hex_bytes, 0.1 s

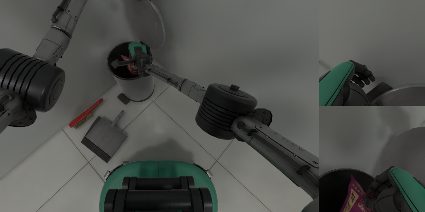R -134 569 447, -28 92 28, -12 -33 94, 0, tips 17 37 124, 21 53 122, 4 50 120, -12 47 115, -24 50 104. L -56 348 579, 20 89 41, -60 44 -67, 45, tips 15 -17 124, 21 -77 125, 4 -77 125, -12 -77 122, -27 -80 109. Camera 960, 1 95 31, 100 -1 0

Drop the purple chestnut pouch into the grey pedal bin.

8008008008008008008487F37917F97FF8747F77FD8717F97FB84F81080C82B80780080080080080080087F800800800800800800800800800800800800800800800
